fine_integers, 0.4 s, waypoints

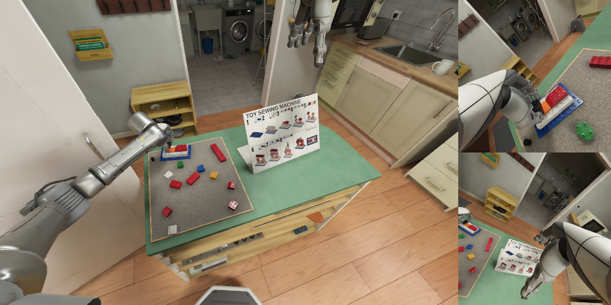R 585 -144 590, 0 0 -100, 99 16 0, 104, tips 9 -10 133, 25 112 135, 6 113 135, -11 113 131. L 754 332 104, -1 -1 -100, -100 -1 1, 26, tips 15 -29 134, 26 -71 135, 7 -72 135, -11 -45 61. Base. Camera 136 4 736, 67 3 -74, 4 -100 0
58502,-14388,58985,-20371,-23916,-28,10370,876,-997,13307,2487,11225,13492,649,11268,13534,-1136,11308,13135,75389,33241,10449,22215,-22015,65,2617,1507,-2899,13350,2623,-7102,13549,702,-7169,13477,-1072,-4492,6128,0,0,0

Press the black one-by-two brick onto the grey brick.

58475,-14413,58990,-20371,-23920,-36,10370,876,-994,13308,2491,11222,13493,654,11266,13535,-1140,11306,13135,76840,35885,8600,23860,-20388,3,1174,1635,-4593,12903,2467,-6210,13311,668,-6376,13184,-1072,-4641,6013,5,0,3
